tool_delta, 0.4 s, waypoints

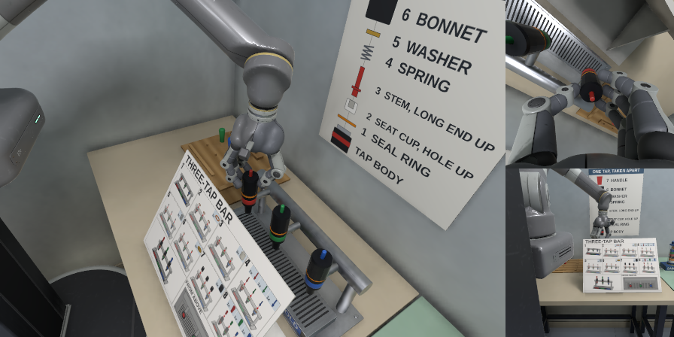R 27 486 542, -6 100 3, -92 -6 38, 36, tips 0 -28 176, 30 22 177, 0 31 179, -30 22 177. Camera 703, 4 65 76, 100 -6 0

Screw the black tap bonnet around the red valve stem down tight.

R503501500500494601485t500504499i500501500m500493499r500500500
